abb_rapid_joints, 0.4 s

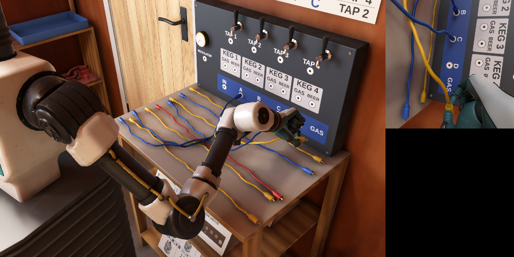R joints 17 31 103 4 -61 -32, 555 -478 110, 30 -71 -63, 92 40 0, 3, tips 18 33 107, 18 57 109, 6 45 63, -10 42 56, -22 42 51. Torso joints 287. Base. Camera -286 -721 754, 65 49 -58, 58 -81 -4
MoveAbsJ [16.6,31.2,103.4,3.9,-61.0,-32.3], vmax, fine, tool0;
g_MoveTo 2.9;
Set_thumb [18.0,33.1,107.1];
Set_index [18.3,57.3,108.8];
Set_middle [6.2,44.7,62.9];
Set_ring [-10.3,41.9,56.1];
Set_little [-22.0,42.0,50.8];
Set_torso [286.8];
Set_base [0.0,0.0,0.0];

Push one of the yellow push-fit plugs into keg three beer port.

MoveAbsJ [20.4,40.3,104.3,34.1,-58.0,-53.3], vmax, fine, tool0;
g_MoveTo 0.0;
Set_thumb [19.8,51.1,96.2];
Set_index [22.3,40.4,97.8];
Set_middle [6.1,44.2,63.2];
Set_ring [-10.6,42.1,55.9];
Set_little [-21.4,41.3,51.3];
